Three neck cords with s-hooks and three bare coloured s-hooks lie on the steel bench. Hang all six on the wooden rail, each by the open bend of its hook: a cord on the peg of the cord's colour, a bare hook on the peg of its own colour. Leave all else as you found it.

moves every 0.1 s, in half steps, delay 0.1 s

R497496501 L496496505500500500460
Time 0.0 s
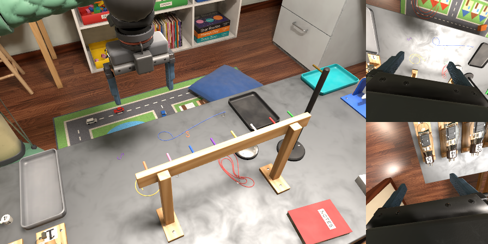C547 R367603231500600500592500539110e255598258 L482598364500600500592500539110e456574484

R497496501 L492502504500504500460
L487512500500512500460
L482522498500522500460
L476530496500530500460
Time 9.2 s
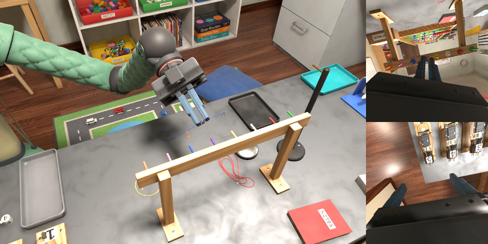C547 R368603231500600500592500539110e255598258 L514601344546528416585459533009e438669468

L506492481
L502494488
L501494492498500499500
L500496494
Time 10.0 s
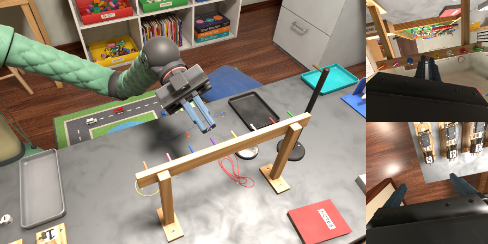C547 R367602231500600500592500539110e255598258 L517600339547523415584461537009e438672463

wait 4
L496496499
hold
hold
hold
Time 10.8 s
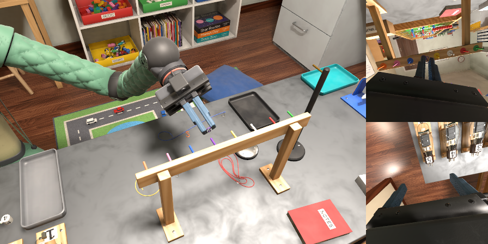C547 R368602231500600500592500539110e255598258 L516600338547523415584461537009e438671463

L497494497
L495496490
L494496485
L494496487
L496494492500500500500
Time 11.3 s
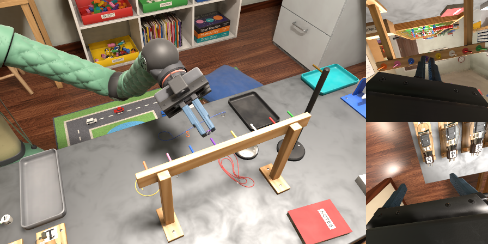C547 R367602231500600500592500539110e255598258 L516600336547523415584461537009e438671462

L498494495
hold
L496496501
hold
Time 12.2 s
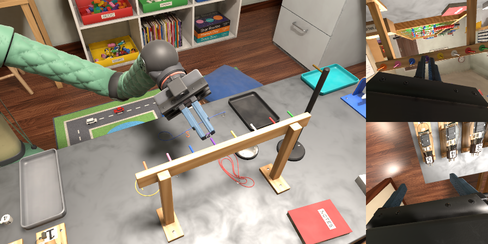C547 R367602231500600500592500539110e255598258 L516600334547523415585461536009e439671461

L500494494
L499494496
L499496496
L500496494
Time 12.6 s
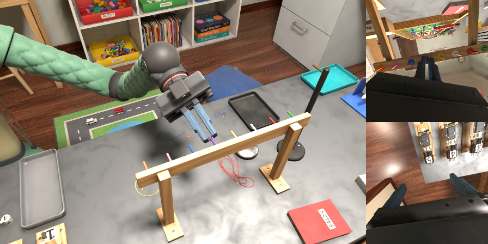C547 R368602231500600500592500539110e255598258 L517600333547523415584461537009e440670460

L501496492
L501494490
L504496489
L504496489
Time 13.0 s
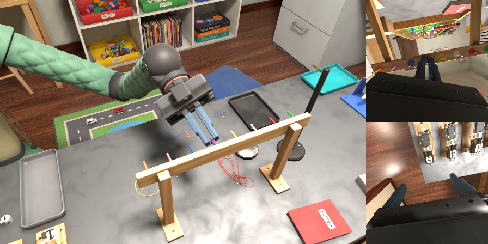C547 R367602231500600500592500539110e255598258 L518600331547523415585461536009e440669458

L502496488
hold
hold
L497496501
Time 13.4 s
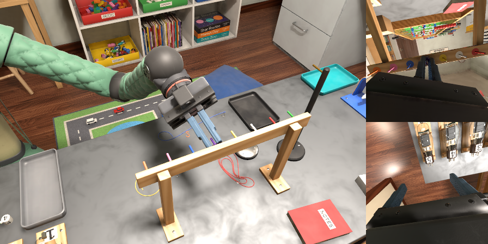C547 R368603231500600500592500539110e255598258 L519600328547523415585461537009e441668457

hold
L497496501500500500508
hold
L497496501
hold
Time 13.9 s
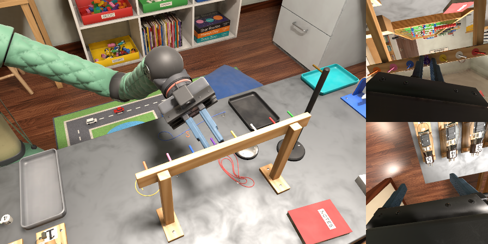C547 R367602231500600500592500539110e255598258 L519600328547523415585461536017e441668457

hold
hold
hold
hold
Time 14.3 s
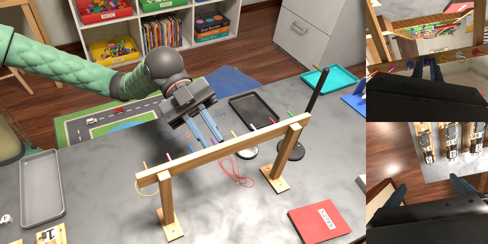C547 R367602231500600500592500539110e255598258 L519600328547523415585461536017e441668457

hold
hold
hold
hold
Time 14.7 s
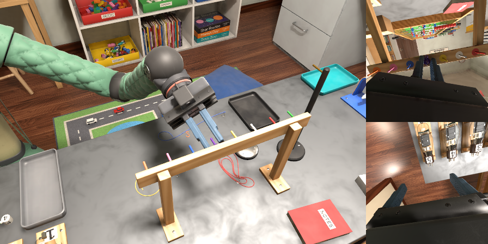C547 R368602231500600500592500539110e255598258 L519600328547523415585461536017e441668457

hold
hold
hold
hold
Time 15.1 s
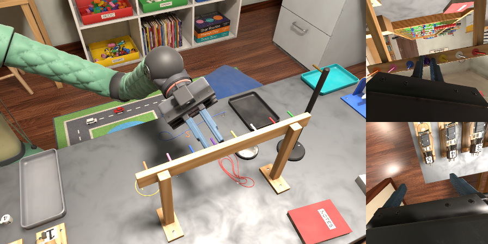C547 R368602231500600500592500539110e255598258 L519600328547523415585461536017e441668457

hold
hold
hold
hold
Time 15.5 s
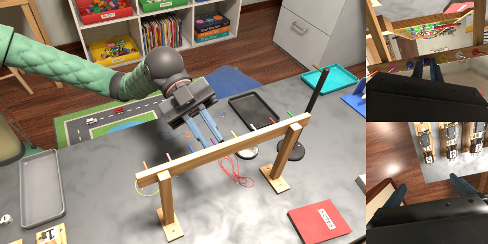C547 R368602231500600500592500539110e255598258 L519600328547523415585461536017e441668457

hold
hold
hold
hold
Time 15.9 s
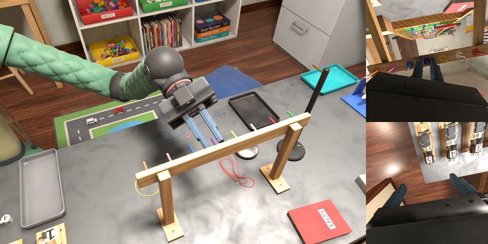C547 R368602231500600500592500539110e255598258 L519600328547523415585461536017e441668457

hold
hold
hold
hold
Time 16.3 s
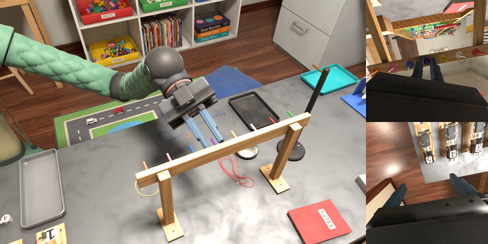C547 R368602231500600500592500539110e255598258 L519600328547523415585461536017e441668457

hold
hold
hold
hold
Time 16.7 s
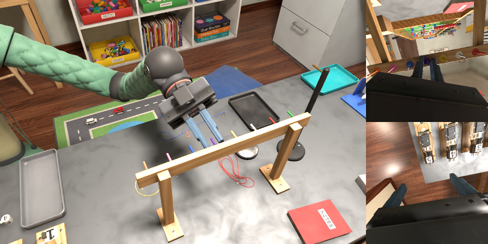C547 R368602231500600500592500539110e255598258 L519600328547523415585461536017e441668457

hold
hold
hold
hold
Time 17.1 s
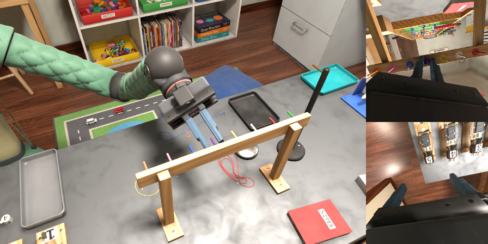C547 R368602231500600500592500539110e255598258 L519600328547523415585461536017e441668457

hold
hold
hold
hold
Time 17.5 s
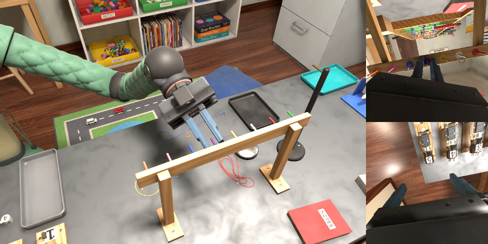C547 R368602231500600500592500539110e255598258 L519600328547523415585461536017e441668457

hold
hold
L487498525
L478500547502500501500
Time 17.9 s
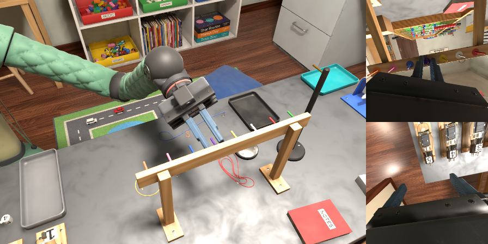C547 R368602231500600500592500539110e255598258 L519600329547523415585461536017e441668457

L476506553513500506500
L481512549525500513500
L485518545531500515500
L486526542534502518500
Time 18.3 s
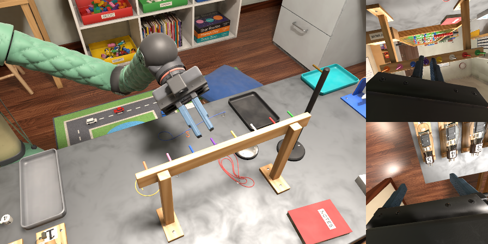C547 R367602231500600500592500539110e255598258 L514603340546536419587462532017e441667465

L488528540534502518500
L488530540534500518500
L489530539534500518500
L489530539536502519500
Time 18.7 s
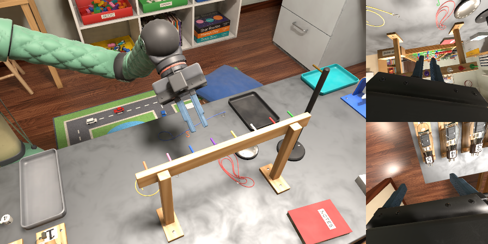C547 R368602231500600500592500539110e255598258 L512610348539560430592467523017e445656473

L488530540534502518500
L488532540534500518500
L488530540534500518500
L486528540534502518500
